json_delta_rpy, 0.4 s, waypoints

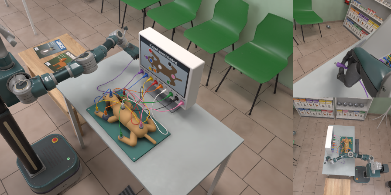R 799 -144 103, 25 12 -96, 45 -89 0, 2, tips 18 34 106, 19 58 108, 7 45 62, -10 42 56, -22 42 51. Base. Camera -63 -1235 1209, 45 51 -74, 75 -66 0

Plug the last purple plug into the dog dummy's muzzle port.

{"arm": {"position": {"x": -41.1, "y": -18.1, "z": 89.6}, "rotation": {"roll": -6.7, "pitch": 12.6, "yaw": 11.4}, "grip": 0.00, "thumb": {"thumb_x": 0.9, "thumb_y": 5.3, "thumb_z": -3.0}, "index": {"index_x": 1.0, "index_y": -5.9, "index_z": -3.2}, "middle": {"middle_x": 0.0, "middle_y": 0.0, "middle_z": -0.1}, "ring": {"ring_x": -0.4, "ring_y": 1.2, "ring_z": -0.4}, "little": {"little_x": 0.7, "little_y": -0.8, "little_z": 0.5}}}
